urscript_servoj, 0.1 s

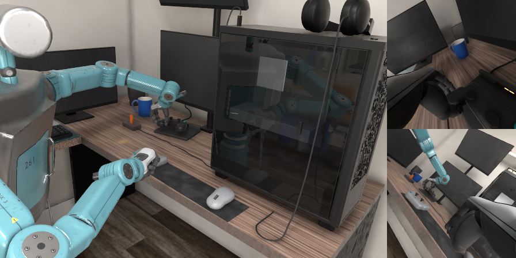R joints 74 37 -77 118 -142 26 -152, 492 55 105, 24 54 -81, 33 74 59, 0, tips 21 44 81, 17 47 124, 6 44 74. L joints 106 67 -105 75 64 -104 155, 488 614 64, 15 21 -97, 79 -62 -2, 33, tips 15 -21 124, 21 -69 125, 4 -69 125. Torso joints 168. Camera 575 -824 602, 4 93 -37, 100 -3 4
servoj([1.2849, 0.6404, -1.3380, 2.0657, -2.4713, 0.4453, -2.6608]) # right
rq_move(255) # right
set_thumb([0.021, 0.044, 0.081]) # right
set_index([0.017, 0.047, 0.124]) # right
set_middle([0.006, 0.044, 0.074]) # right
servoj([1.8579, 1.1629, -1.8337, 1.3165, 1.1172, -1.8152, 2.7053]) # left
rq_move(166) # left
set_thumb([0.015, -0.021, 0.124]) # left
set_index([0.021, -0.069, 0.125]) # left
set_middle([0.004, -0.069, 0.125]) # left
set_torso([0.168])

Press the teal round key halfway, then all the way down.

set_index([0.017, 0.047, 0.125]) # right
set_middle([0.006, 0.043, 0.075]) # right
servoj([1.8505, 1.1585, -1.8313, 1.2913, 1.1138, -1.7948, 2.6934]) # left
rq_move(206) # left
set_thumb([0.018, -0.054, 0.113]) # left
set_index([0.021, -0.048, 0.119]) # left
set_middle([0.005, -0.058, 0.121]) # left
